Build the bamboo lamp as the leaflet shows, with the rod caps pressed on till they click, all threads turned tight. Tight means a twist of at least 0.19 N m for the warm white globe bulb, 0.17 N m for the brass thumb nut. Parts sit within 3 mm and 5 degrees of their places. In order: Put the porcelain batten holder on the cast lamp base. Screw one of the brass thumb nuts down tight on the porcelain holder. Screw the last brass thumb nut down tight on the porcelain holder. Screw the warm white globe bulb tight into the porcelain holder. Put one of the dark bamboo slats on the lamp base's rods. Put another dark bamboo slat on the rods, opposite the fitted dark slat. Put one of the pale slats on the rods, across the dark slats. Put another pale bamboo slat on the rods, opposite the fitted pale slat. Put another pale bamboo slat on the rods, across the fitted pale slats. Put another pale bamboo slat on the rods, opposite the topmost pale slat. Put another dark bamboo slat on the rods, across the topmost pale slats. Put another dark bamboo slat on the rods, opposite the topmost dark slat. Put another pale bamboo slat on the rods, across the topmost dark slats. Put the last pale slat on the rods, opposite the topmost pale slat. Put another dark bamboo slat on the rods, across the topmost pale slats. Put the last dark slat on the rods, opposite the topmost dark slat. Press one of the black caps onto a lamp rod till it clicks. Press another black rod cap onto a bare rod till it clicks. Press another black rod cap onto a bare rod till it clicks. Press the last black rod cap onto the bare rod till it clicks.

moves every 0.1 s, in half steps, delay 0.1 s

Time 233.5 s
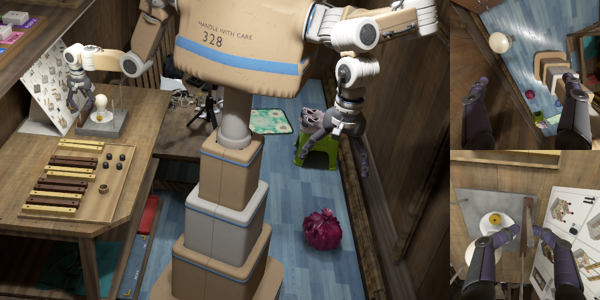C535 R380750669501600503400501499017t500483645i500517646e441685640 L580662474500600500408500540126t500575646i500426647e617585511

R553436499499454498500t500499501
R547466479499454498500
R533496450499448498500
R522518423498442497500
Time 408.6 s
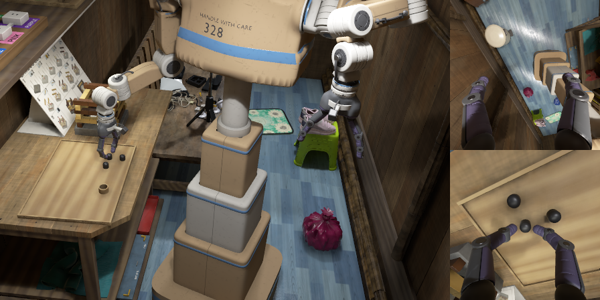C535 R415770618500600500456501410025t500479645i500521646e466689655 L581662493500600500408500539126t500575646i500426647e618585531

Rt500503500i500496500
Rt500499500i500496500
R500498503t500503499i500493498
Rt500513495i500480491
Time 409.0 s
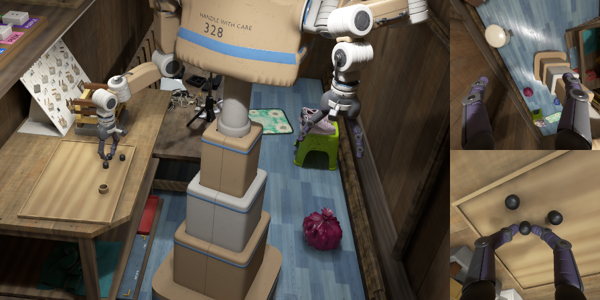C535 R415772618500600500456500410019t500482646i500518647e466689655 L582662493500600500408500539126t500575646i500426647e618585531

Rt500523489i500469483
R500496503t500525488i500468482
R500490503i500467482
R501482502
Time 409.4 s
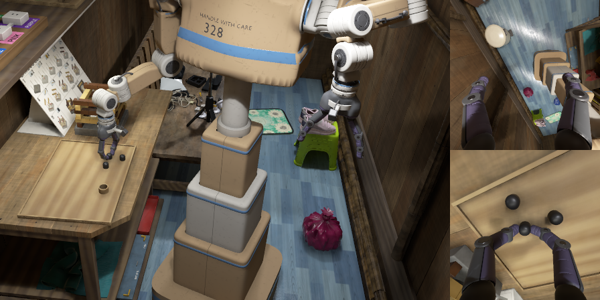C535 R415772618500600500456500410015t500484645i500515645e466689655 L581662493500600500408500539126t500575646i500426647e618585531

R501468502
R500456503
R500456503
R500466500
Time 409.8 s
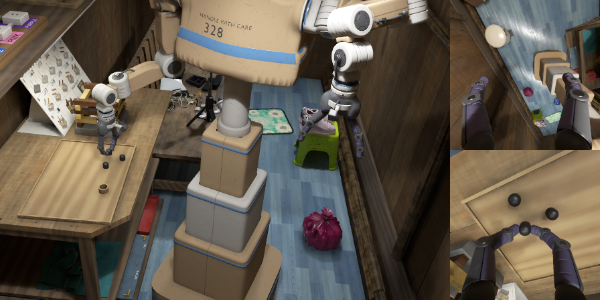C535 R415765618500600500456500410014t500484645i500515645e469689655 L581662493500600500408500539126t500575646i500426647e618585531

R500480500
hold
R500498503
hold
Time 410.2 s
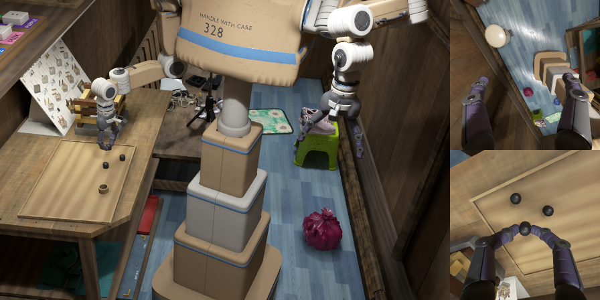C535 R415761618500600500456500410014t500484645i500515645e471689653 L581662493500600500408500539126t500575646i500426647e618585531

R497496507
R490484517500498500500
R479470532
R465452554500498500500
R452436574500496500500
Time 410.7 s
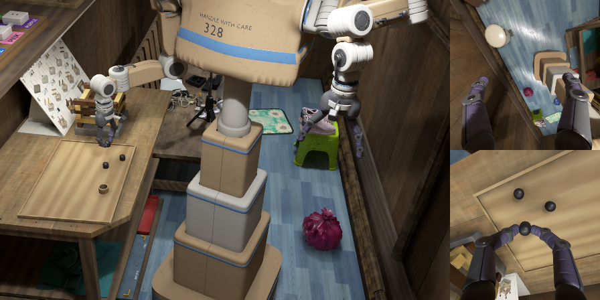C535 R413758621500600500457500410014t500484645i500515645e472689651 L581662493500600500408500539126t500575646i500426647e618585531

R449430583500496500500
R446426587502496499500
R444426591502496499500
R444432594503494500500
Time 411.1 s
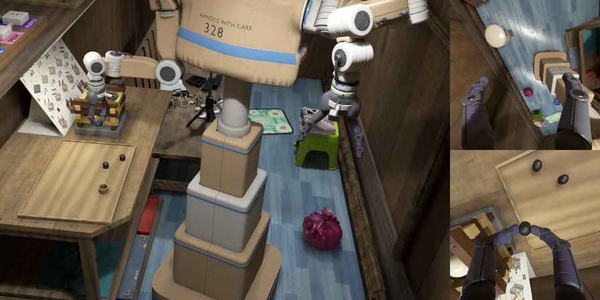C535 R403744638500600499459499409014t500484645i500515645e468689638 L582662493500600500408500539126t500575646i500426647e618585531

R444442604503494500500
R445452610
R446464614502496499500
R447474616502494499500
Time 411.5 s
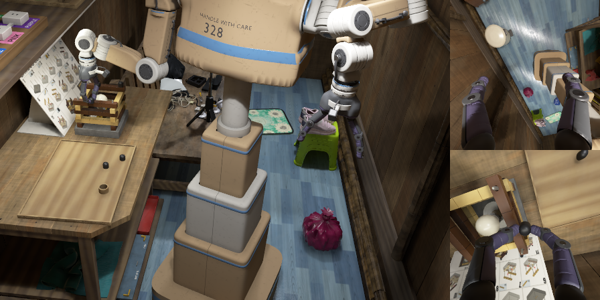C535 R392733658500600499462499407014t500484645i500515645e452688637 L581662493500600500408500539126t500575646i500426647e618585531

R448482617503494500500
R453486614
R462492603501496502500
R472496586501496502500
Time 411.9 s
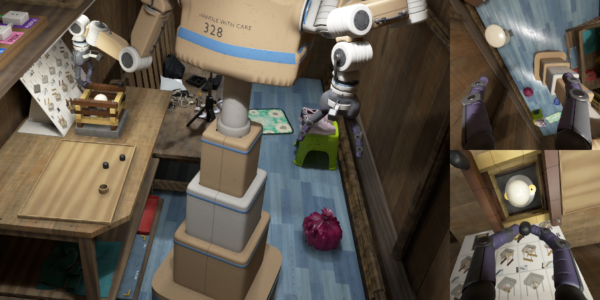C535 R380729684501600499466499406014t500484645i500515645e434683654 L581662493500600500408500539126t500575646i500426647e618585531

R482500562
R490502541
R496502522503498500500
R499500513
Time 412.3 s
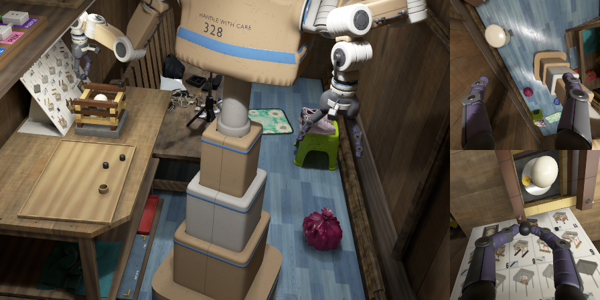C535 R376730695501600499468499405014t500484645i500515645e431681661 L581661494500600500408500539126t500575646i500426647e618585531

R500498507
hold
hold
hold
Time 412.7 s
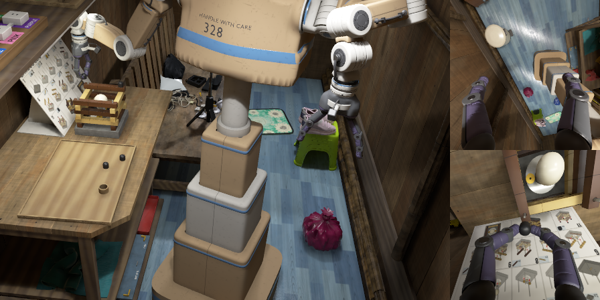C535 R376730697501600500468500405014t500484645i500515645e431680662 L581662493500600500408500539126t500575646i500426647e618585531

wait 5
R504498502
hold
hold
R503496500
hold
R503498500
R506500501
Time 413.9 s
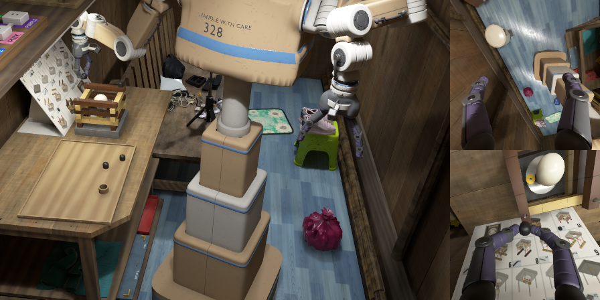C535 R376730697501600500468500405014t500484645i500515645e431681662 L581662493500600500408500539126t500575646i500426647e618585531

R510500500
R513500498
R513502498
R513502498
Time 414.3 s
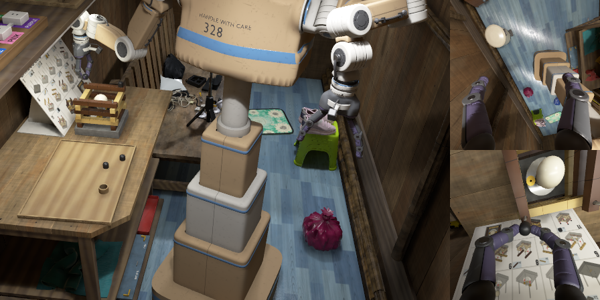C535 R378730696501600500468500405014t500484645i500515645e433681661 L581662493500600500408500539126t500575646i500426647e618585531

R512502499
R510506500
R506508501
R504508502
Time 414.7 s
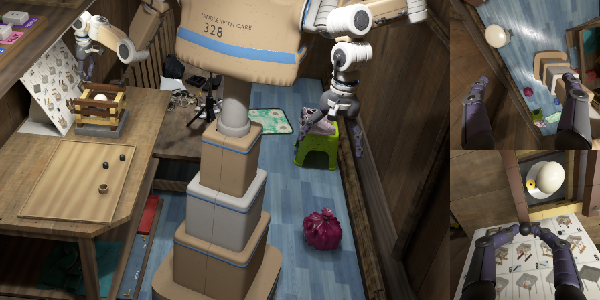C535 R380732696500600500468500405014t500484645i500515645e434682660 L581662493500600500408500539126t500575646i500426647e618585531

R501508502
R501508502
R503508500
R503508500
